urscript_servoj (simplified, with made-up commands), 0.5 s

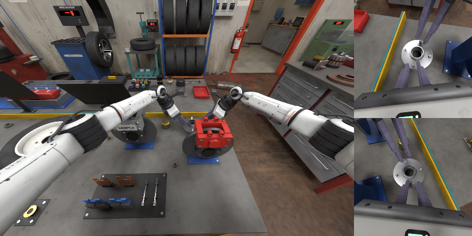R joints 74 31 -81 58 -82 59 -43, 649 -150 877, 23 45 -87, 89 -45 0, 26. L joints 73 3 -75 39 -93 61 -38, 654 -36 876, 19 -46 -87, -92 -38 0, 26. Torso joints 391. Base. Head 0 43. Camera 153 0 1365, 73 0 -68, 0 -100 0
right: servoj([1.2897, 0.5372, -1.4210, 1.0154, -1.4318, 1.0347, -0.7457])
right: rq_move(204)
left: servoj([1.2770, 0.0514, -1.3089, 0.6775, -1.6236, 1.0631, -0.6686])
left: rq_move(204)
set_torso([0.391])
set_base([0.000, 0.000, 0.0000])
set_head([-0.0009, 0.7493])

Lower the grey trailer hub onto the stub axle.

right: servoj([1.2733, 0.5048, -1.4233, 0.9701, -1.4360, 1.0155, -0.7565])
left: servoj([1.2679, -0.0053, -1.3027, 0.5762, -1.6144, 1.0419, -0.7237])
